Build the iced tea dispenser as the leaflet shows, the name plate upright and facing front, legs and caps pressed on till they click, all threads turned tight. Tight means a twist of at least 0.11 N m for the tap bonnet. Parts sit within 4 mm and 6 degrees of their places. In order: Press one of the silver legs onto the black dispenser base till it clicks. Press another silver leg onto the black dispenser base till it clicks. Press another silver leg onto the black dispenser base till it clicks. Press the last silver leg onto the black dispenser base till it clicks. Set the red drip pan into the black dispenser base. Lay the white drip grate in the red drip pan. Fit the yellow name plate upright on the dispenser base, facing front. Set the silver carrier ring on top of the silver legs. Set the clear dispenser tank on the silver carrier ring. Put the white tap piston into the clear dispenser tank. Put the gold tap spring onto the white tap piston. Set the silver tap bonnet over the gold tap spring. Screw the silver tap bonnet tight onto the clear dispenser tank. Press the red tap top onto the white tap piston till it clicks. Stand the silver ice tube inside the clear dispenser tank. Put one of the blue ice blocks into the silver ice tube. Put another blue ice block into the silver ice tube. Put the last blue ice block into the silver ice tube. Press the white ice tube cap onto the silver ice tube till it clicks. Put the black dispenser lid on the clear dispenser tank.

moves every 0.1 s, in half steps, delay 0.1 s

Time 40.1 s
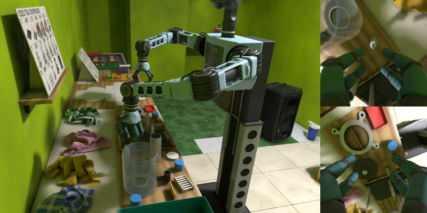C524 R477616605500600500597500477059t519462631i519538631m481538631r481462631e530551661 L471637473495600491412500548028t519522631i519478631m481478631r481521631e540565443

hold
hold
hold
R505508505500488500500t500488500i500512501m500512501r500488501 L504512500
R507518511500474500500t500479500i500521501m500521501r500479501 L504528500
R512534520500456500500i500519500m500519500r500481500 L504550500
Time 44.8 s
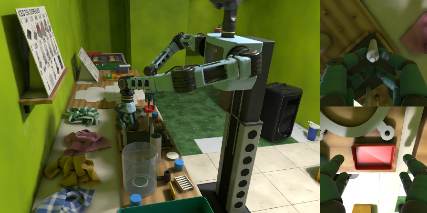C524 R488661631500600500479500598101t519441631i519559631m481559631r481441631e539561666 L462643510495599490412501547012t519513631i519484631m481494628r481506628e526569472

hold
hold
hold
hold
L504500499t500480490i500530483m500521487r500480487
L504504499t500469480i500544466m500535471r500466471
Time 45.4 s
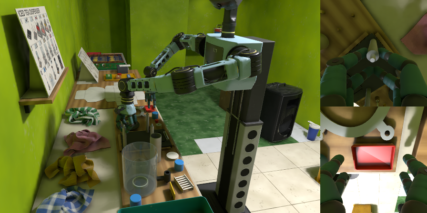C524 R488661631500600500479501598101t519441631i519559631m481559631r481441631e539561666 L462645510495599490412500547012t519513631i519484631m481494628r481506628e526570473

L504508499t500465474i500549454m500540461r500461461
L502512498i500549454r500461461
L502514498
L502518498t500466476
L502522498
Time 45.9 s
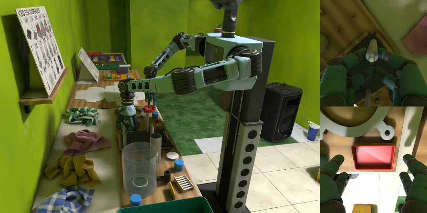C524 R488661631500600500479501598101t519441631i519559631m481559631r481441631e539561666 L462646510495599490412501547010t519511629i519485631m481496627r481505627e526571473

L502526498
L502526498
hold
hold
R496516498 L502516496t499473483i500542470m500532473r500467473
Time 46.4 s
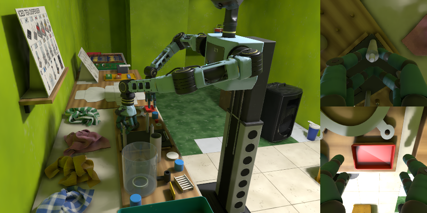C524 R488661631500600500479501598101t519441631i519559631m481559631r481441631e539561666 L462647510494599489412500547009t519511629i519485630m481496627r481505627e526571474

R497530496 L502506496t500490496i500517493m500513493r500487493
R497542496502500500500 L502500496t500501500i500499500m500499500r500501500
R499542496 L502494498t500503500i500497500m500497500r500503500
R500530498 L504478499t500505500i500496500m500496500r500504500
R502514498500500502500t500505500i500494500m500494500r500506500 L504458499t500509501i500493500m500489502r500511502
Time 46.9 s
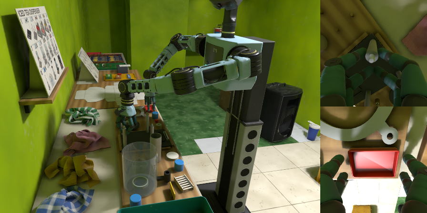C524 R487667631501600500479500598101t519441631i519559631m481559631r481441631e535562664 L462647510495599489412501547016t519514629i519481631m481493628r481508628e526571474

R504504499t500511500i500488500m500488500r500512500 L506430497t500507501i500493500m500488502r500512502
Rt500511500i500489500m500489500r500511500 L511410491502498500500i500498500m500490502r500510502
Rt500502500i500496500m500496500r500504500 L530406471502490500500i500501501m500493502r500506502
R502500498t500505501i500489501m500489501r500511501 L551414448502480498500i500502500m500496501r500504501
Rt500511501i500480501m500480501r500519501 L576440423502472498500
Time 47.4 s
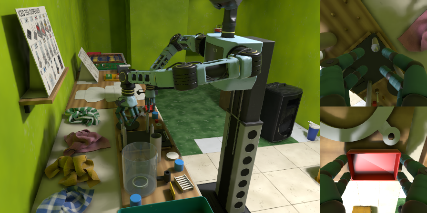C524 R487669631500600500479500598087t519448631i519552631m481552631r481449631e535563663 L464632508495599490411500545028t519521630i519477631m481480631r481520631e526565468

R502496498t500513501i500478501m500478501r500521501 L592464405504466497500t499501501i500501500
R502484496r500521501 L604488396504464497500
R503466492 L606502390504462497500
R505442472 L608508390504464497500
R510424449 L608512390504464497500
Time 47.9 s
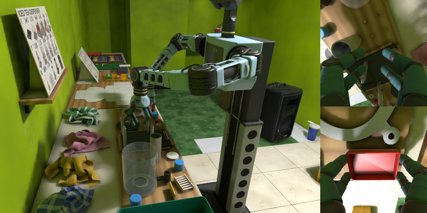C524 R487666630500600500479500598084t519449631i519550631m481550632r481449631e536562664 L482627490497600493403499523028t518522631i519478631m481478631r481522631e538561445

R514414421 L610514391504464497500e610496411
R517414397 L608514390504462497500e617492420
R518418383 L608514390504462499500
R519422375 L608514392504464499500t500505500i500494500m500494500r500506500
R522424372 L608516392504464499500t500516500i500484500m500483500r500517500
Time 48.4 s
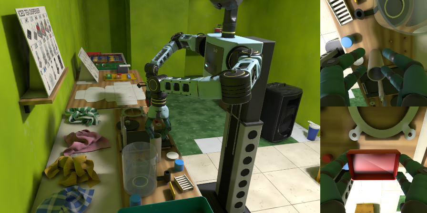C524 R490651615499600500479500598084t519449631i519550631m481550632r481450631e536560664 L500629470499600495400499501028t518522631i519478631m481478631r481522631e560560426

R522426370 L608520392504464499500
R524428370 L604534396504464499500i500489500r500511500
R522428372 L597552403504464499500
R522426372 L582576419504464500500
R522428372e417476417 L564596437502468500500
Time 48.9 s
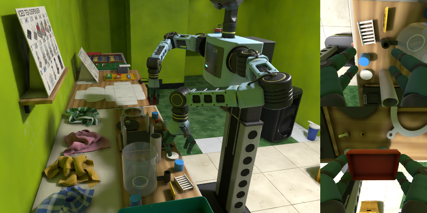C524 R494635587499600501479499598084t519449631i519550631m481550632r481450631e523559656 L522635448500600499403500474059t518538631i519462631m481462631r481538631e588560419

R522428372 L543608459502476500500
R522428372 L525610477
R520426371 L513596490
R522428372 L506574497
R522436370 L504544500
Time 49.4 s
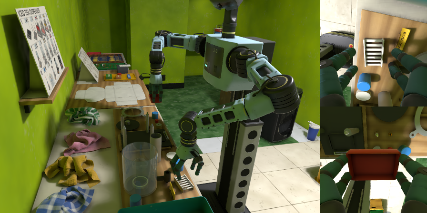C524 R497621561500600501479499598084t519449631i519550631m481550632r481450631e507554638 L529656441500600500407500462060t518538631i519462631m481462631r481538631e593562419

R524456370e457478376
R523500380 L502506502
R519550394
R514596421 L502500502
R510626449
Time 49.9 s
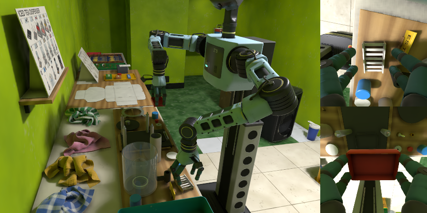C524 R501619536500600501479499598084t519449631i519550631m481550632r481450631e498551614 L529660440500600500407500462060t518538631i519462631m481462631r481538631e591564419

R506642470
R504648486
R502642496
R502632502
R501608504
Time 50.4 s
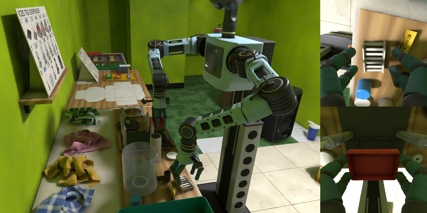C524 R502645530500600501479499598084t519449631i519550631m481550632r481450631e498564603 L529660441500600500407500462060t518538631i519462631m481462631r481538631e591564419

R501582506
R501550506
R501526506
hold
hold
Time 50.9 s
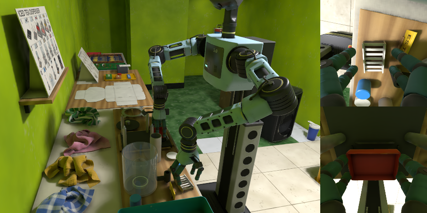C524 R502659531500600500479500598084t519449631i519550631m481550632r481450632e499572600 L529660441500600500407500462060t518538631i519462631m481462631r481538631e591564419

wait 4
R500498504 L501498504
hold
hold
R501500504
hold
hold
R498502504500500498500
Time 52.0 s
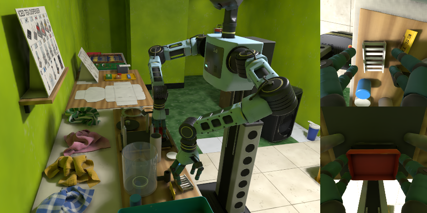C524 R502659531500600500479500598084t519449631i519550631m481550632r481450632e499572601 L529660441500600500407500462060t518538631i519462631m481462631r481538631e590564419

R496506503
R496512503
R498520504
R500524504
R502526502
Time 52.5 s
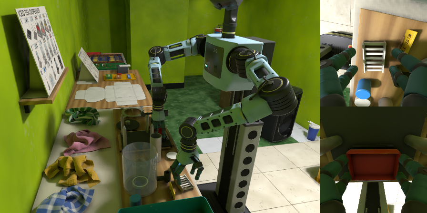C524 R501661531501600500479500598084t519449631i519550631m481550632r481450632e499573601 L529660441500600500407500462060t518538631i519462631m481462631r481538631e590564419

R502518502
hold
hold
hold
Rt500510501i500485501m500485501r500516501 L500514502
R502498502t500503501i500495501m500495501r500505501 L498530502
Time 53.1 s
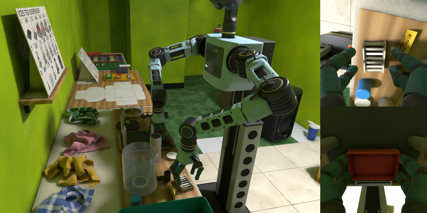C524 R501664531501600500479500598084t519449631i519550631m481550632r481450632e500575600 L529660441500600500407500462060t518538631i519462631m481462631r481538631e590564419

Rt500499500i500501500m500501500r500499500 L498542502
R502494502t500497500i500503500m500503500r500497500 L500542502
R502480502t500496500i500504500m500504500r500496500 L502530502
R502460502e493474505 Lt500494500i500506500m500506500r500494500
R502432502 L502506502t500488500i500512500m500512500r500488500
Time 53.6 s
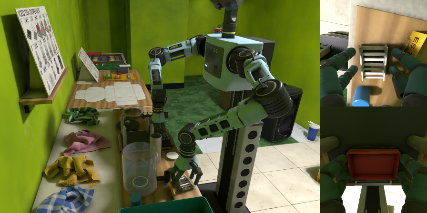C524 R501663531501600500479500598091t519446632i519553632m481553632r481446632e500575600 L529667441500600500407500462060t518538631i519462631m481462631r481538631e587567420

R501404504t500499500i500502500m500502500r500499500 Lt500492500i500508500m500508500r500492500
R503380512r500499500 Lt500496499i500507499m500507499r500493499
R503366525 Lt500492498i500513497m500513497r500487497
R506366547 Lt500487497i500521495m500520495r500480495
R508374569 L502496502i500520495m500520495
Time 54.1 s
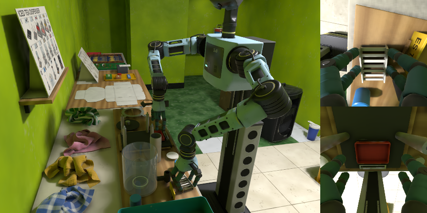C524 R501648532500600500479500598096t519444632i519556632m481556632r481444632e498565605 L529668441500600500407500462046t518531631i519468631m481469631r481531631e587567420

R512394598 L502482502
R514416619 L500464504
R511438636 L499434508
R504456646e561474641 L498410516498502500500
R490466648 L492392533498504500500
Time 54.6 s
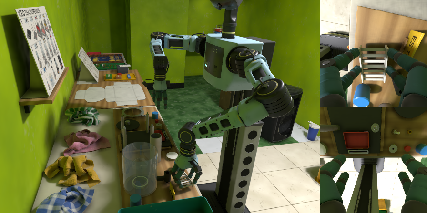C524 R503625551500600499479501598096t519444632i519556632m481556632r481444632e501554626 L529664441500600500407500462044t518530631i519469631m481470631r481530631e589565419

R476474646 L485386557500506500500
R456478644 L476394582500506500500e476484499
R440482640 L469406601500506498500e447488502
R427484634 L463424616500506498500
R418486627 L462436626500508498500
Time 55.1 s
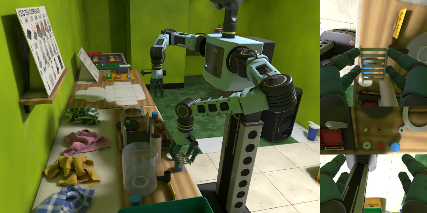C524 R498619576500600499479501598096t519444632i519556632m481556632r481444632e518553652 L526645450499600500406499465044t518530631i519469631m481470631r481530631e589561419

R415488616 L462446630500508500500
R419490605502500502500 L462450632500508500500
R431492584 L462450632502506500500
R448494564 L462450632502506500500e379494550
R469496539 L462452632502506500500e377492563
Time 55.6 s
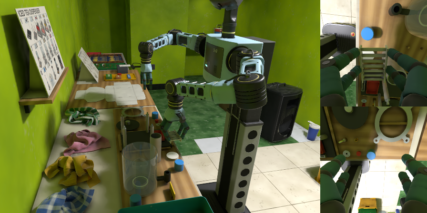C524 R481617601501600499479501598096t519444632i519556632m481556632r481444632e529554660 L517632478500600499405500470044t518530631i519469631m481470631r481530631e568562423

R485498520 L462452632502508500500e380488574
L462452632
L462454632502508500500
L462470632
L462494630502508502500
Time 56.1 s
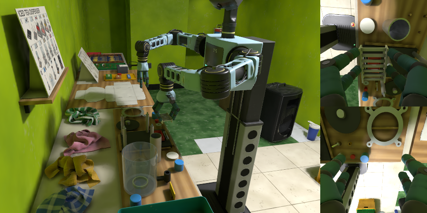C524 R477616606500600500479500598096t519444632i519556632m481556632r481444632e530554661 L509622504500600499403500474044t518530631i519469631m481470631r481530631e545560437

L468538615
L474578594502508502500
L484612565
L489630539
L496632518
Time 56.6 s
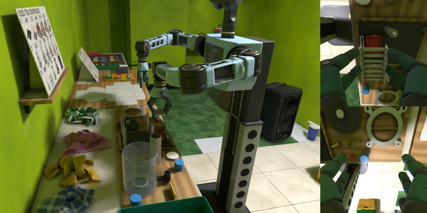C524 R477616606500600500479500598096t519444632i519556632m481556632r481444632e530554661 L502630526501600499402501479044t518530631i519469631m481470631r481530631e531565456

L499626506
L502604498
L502578496
L502548496
hold
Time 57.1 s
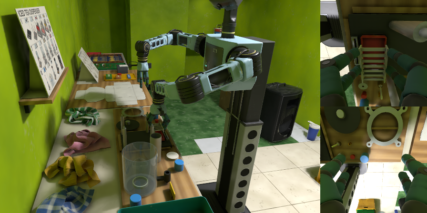C524 R477616606500600500479500598096t519444632i519556632m481556632r481444632e530554661 L501651529500600500402500479044t518530631i519469631m481470631r481530631e531576462

hold
L502502496
hold
hold
hold
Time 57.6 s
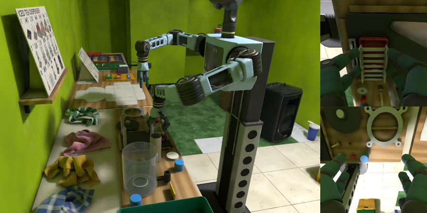C524 R477616606500600500479500598096t519444632i519556632m481556632r481444632e530554661 L501656529500600500402500479044t518530631i519469631m481470631r481530631e531577462

hold
R504498497 L502500496
R505498495
hold
L502498496
hold
R502498498
hold
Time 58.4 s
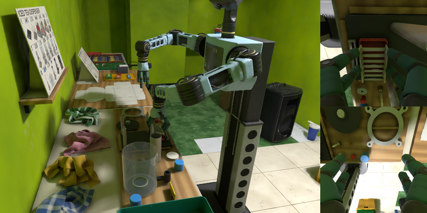C524 R477616605500600500479500598096t519444632i519556632m481556632r481444632e529554661 L501656528500600500402500479044t518530631i519469631m481470631r481530631e531577462

hold
L504502499500502500500
L504506499
L504514499502502498500
L502522498e499504506
L502526496
L502528498
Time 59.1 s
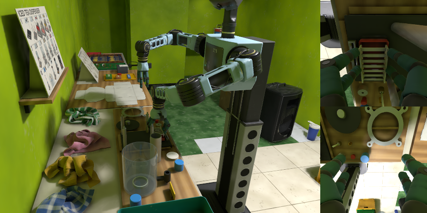C524 R477616605500600500479500598096t519444632i519556632m481556632r481444632e529554661 L501657528501600500402501480044t518530631i519469631m481470631r481530631e532578462

hold
L502510498
L502504498500502502500
hold
hold
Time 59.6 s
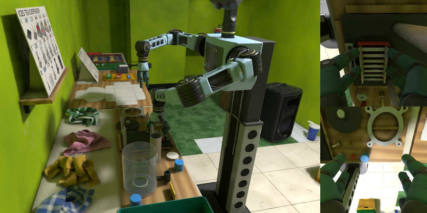C524 R477616605500600500479500598096t519444632i519556632m481556632r481444632e529554661 L501661528501600501402501480044t518530631i519469631m481470631r481530631e532579463

L502498498500500500500
Lt500491498i500515497m500515497r500486497
Lt500497499i500505499m500505499r500495499
L502498498t500501500i500499500m500499500r500501500
Lt500503500i500497500m500497500r500503500
L502494498t500505500i500495500m500495500r500505500
L502482500t500508500i500493500m500493500r500507500
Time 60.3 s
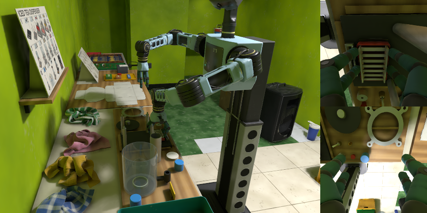C524 R477616605500600500479500598096t519444632i519556632m481556632r481444632e529554661 L501661528500600501402501481049t518533631i519467631m481467631r481533631e532579463

L502464500t500505500i500495500m500495500r500505500
L502436498
L502410498
L503386494
L503370490t500494500i500506500m500506500r500494500
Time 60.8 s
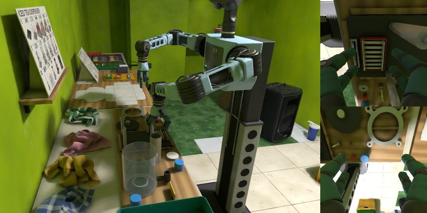C524 R477616605500600500479500598096t519444632i519556632m481556632r481444632e529554661 L501651528500600501402500481060t518538631i519462631m481462631r481538631e531575461

L506362481t500488500i500512500m500512500r500488500
L508360469t500488500i500512500m500512500r500488500
L511368447t500488500i500512500m500512500r500488500
L513382425t500488500i500512500m500512500r500488500
L516406399t500495500i500506500m500505500r500494500
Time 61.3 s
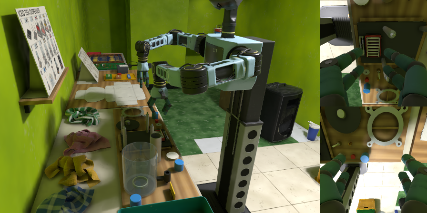C524 R477616605500600500479500598096t519444632i519556632m481556632r481444632e529554661 L502624522500600501402500481031t518523631i519475631m481476631r481525631e532563453

L521430380t500496499i500507498m500507498r500493498
L523454366498498498500t500497500i500505500m500504500r500496500
L524472358t500497499i500506499m500505499r500495499
L524482356t500493498i500511497m500511497r500489497
L524488354t500499500i500502500m500501500r500499500e606492426
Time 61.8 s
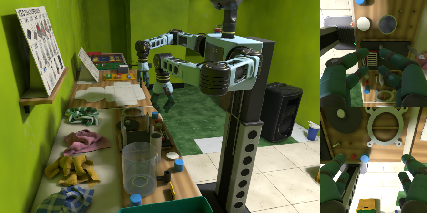C524 R477616605500600500479500598096t519444632i519556632m481556632r481444632e529554661 L505613501500600501402500480016t518517630i519484631m481483630r481516630e546557436

L524488354t500496499i500507498m500506498r500493498e609492435
L524488354t500501501i500500501m500500501r500500501e611492447
L524488354t500502502i500495502m500497502r500504502e606496457
L524490354i500494502m500495502e603496466
L524490354
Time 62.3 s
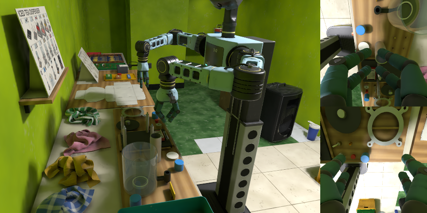C524 R477616605500600500479500598096t519444632i519556632m481556632r481444632e529554661 L510610470500600501402500480011t518515631i519488630m481487630r481513630e568555423

L524494354
L524504356
L523522362t500500499
L521554378498498500500
L518584399
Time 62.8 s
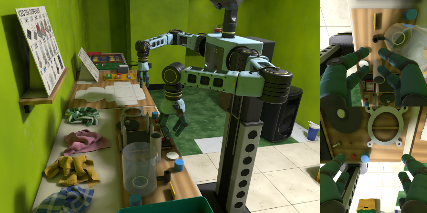C524 R477616605500600500479500598096t519444632i519556632m481556632r481444632e529554661 L514611442500600501402501480014t518515631i519485631m481485631r481515631e586556419

L515614431
L509630461
L506640483498500502500
L505642495
L504638499
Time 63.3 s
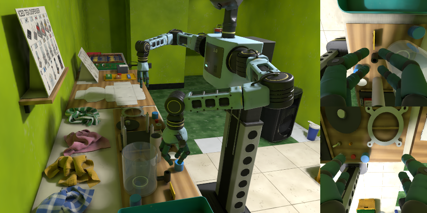C524 R477616605500600500479500598096t519444632i519556632m481556632r481444632e529554661 L515634431501600501402501479014t518516631i519485631m481485631r481515631e589559419

L504626500e463526506
L504602500
L502576502
L502546502
hold
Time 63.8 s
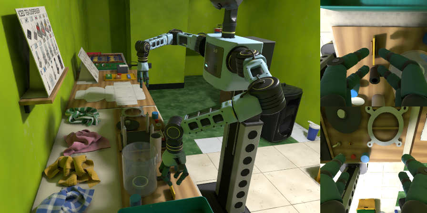C524 R477616605500600500479500598096t519444632i519556632m481556632r481444632e529554661 L515654430501600500402501479014t518516631i519485631m481485631r481515631e583564420

hold
L502502500
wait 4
L502498502
hold
hold
hold
R498512504500492500500t500511500i500489500m500490500r500511500 L502514502
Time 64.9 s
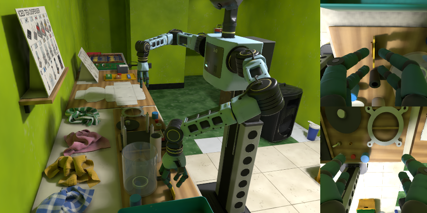C524 R477616605500600500479500598096t519444632i519556632m481556632r481444632e529554661 L515657431500600500402500479014t518516631i519485631m481485631r481515631e582565420

R491528507500480500500 L500530504
R483552510500466500500t500510499i500490499m500490499r500510499 L500544504500502500500
R474572515500452500500t500509499i500490499m500490499r500510499 L502544502t500496500i500505500m500504500r500495500
R468586516500442500500t500504500i500496500m500496500r500504500 L502532500
R465594520500436502500t500504500i500495500m500495500r500505500e472512482 L502520500t500496500i500505500m500504500r500495500
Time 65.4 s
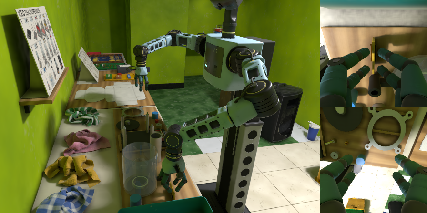C524 R474625606501600500461500592068t519459631i519543631m481543631r481457631e528555660 L515664431500600500402500480010t518514631i519487631m481486631r481513631e579567421

R465596520500434502500t500503500i500496500m500496500r500504500 Lt500496500i500505500m500504500r500495500
R465598522500434502500t500508499i500487499m500487499r500513499 Lt500496500i500505500m500504500r500495500
R463598520500434502500t500503500i500495500m500495500r500505500 Lt500496500i500505500m500504500r500495500
R463598520500434502500t500498500i500502500m500501500r500498500 L502496500t500501500i500500499m500504500r500499500
R465596520500434502500 L502486500t500496498i500509496m500508497r500491496
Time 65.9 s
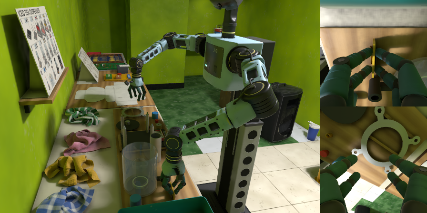C524 R466644610501600500425501566054t519464631i519534631m481535631r481466631e522559655 L515665431500600500402500480001t518509631i519492632m481490631r481508632e579568421

R468592518498438502500i500504500 L502472500t500489495i500518491m500516492r500482491
R472578517498448502500 L502448502t500484492i500524486m500522487r500475485
R478560513500460502500 L503426506i500523487r500476486
R487536508500474502500 L509406523t501486493i500522487r500477486
L517396544
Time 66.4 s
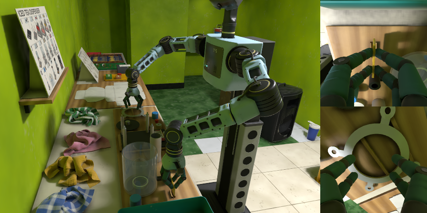C524 R461659613501600500407501536061t519461631i519539631m481538631r481461631e516565649 L515659431500600500402500480000t518508630i519493631m481492631r481507631e581566420

L527408576
L534428603
L539458624
L542480634
L541496640e463504504
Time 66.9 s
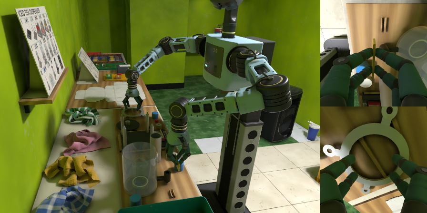C524 R460662614500600500405501531061t519461631i519539631m481539631r481461631e515566648 L520642448499600499402499480000t519508630i519493631m481492631r481507631e587562419

L537502642
L531506643
L523510644
L512512645
L500512645
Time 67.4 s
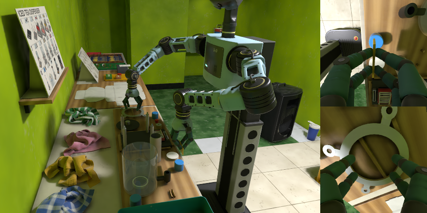C524 R460662614500600500405500531061t519461631i519539631m481539631r481461631e515566648 L526643476500600499402500480000t519508630i519493631m481492631r481507631e577565421

L490512644e373538565
L480514645
L470516641
L463516638
L457518636
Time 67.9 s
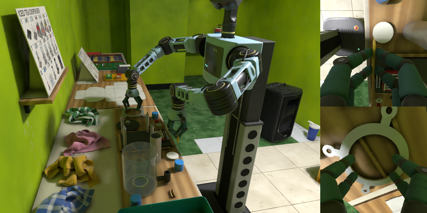C524 R460662614500600500405500531061t519461631i519539631m481539631r481461631e515566648 L523646504501600499402500480000t519508630i519493631m481492631r481507631e552573434

L453520633502498502500
L456524626
L460526610
L472532581
L482534548
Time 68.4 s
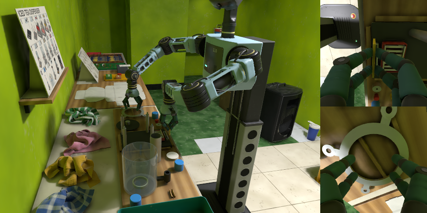C524 R460662614500600500405500531061t519461631i519539631m481539631r481461631e515566648 L514651529501600499402500479000t519508630i519493631m481492631r481507631e535580456

L491528521
hold
hold
hold
hold
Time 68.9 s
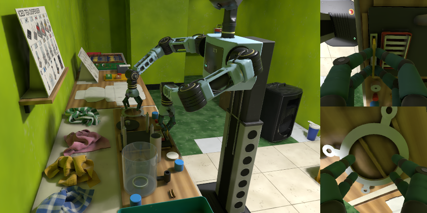C524 R460662614500600500405501531061t519461631i519539631m481539631r481461631e515566648 L512655534500600500402500479000t519508630i519493631m481492631r481507631e534583462

hold
hold
hold
L502498496
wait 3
L502500498
L504504499502498500500t499487493i501521488m501522487r501477486
L504508499504494502500
